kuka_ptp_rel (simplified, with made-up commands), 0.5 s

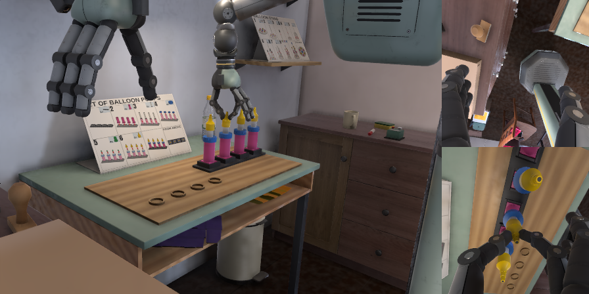R joints 100 49 -121 90 -70 8 -59, 528 -361 170, -7 -2 -100, -99 -15 7, 7, tips 0 -13 144, 23 79 145, 0 12 147, -23 79 145. L joints 156 74 -147 141 -83 15 -120, 332 355 323, 0 0 -100, 0 -100 0, 126, tips 0 76 145, 23 -74 147, 0 -74 147, -23 -74 147. Torso joints 719. Base. Camera -34 743 398, 45 -86 -26, -88 -47 5

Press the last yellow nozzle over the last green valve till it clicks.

R: PTP_REL {A1 -0.89, A2 -0.21, A3 -0.17, A4 -0.91, A5 0.75, A6 -0.09, A7 -0.54}
R: GRIP(0.0)
R: SET_thumb({thumb_x 0.0, thumb_y -4.0, thumb_z 1.9})
R: SET_index({index_x 0.0, index_y 11.8, index_z -6.1})
R: SET_middle({middle_x 0.0, middle_y 7.7, middle_z 4.6})
R: SET_ring({ring_x 0.0, ring_y 12.5, ring_z -7.2})
L: PTP_REL {A1 -0.27, A2 -0.50, A3 0.13, A4 -0.21, A5 0.33, A6 0.17, A7 0.13}
